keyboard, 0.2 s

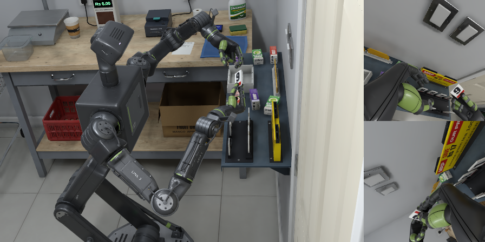R 115 953 1517, 23 -54 81, 69 68 25, 0, tips 15 38 124, 24 51 126, 6 54 126, -10 43 56, -22 42 50. L 103 933 1663, 2 49 -87, -92 -32 -21, 34, tips 15 -22 125, 24 -70 126, 6 -70 125, -10 -40 66, -22 -39 59. Base. Camera 1188, -6 58 81, 100 10 0

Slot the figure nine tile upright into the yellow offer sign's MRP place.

L> d5 r4 s14 k6 q3 j4 x5 thumb 0 -5 1 index 0 3 1 middle 0 -1 1 ring 0 1 0 little 1 0 0
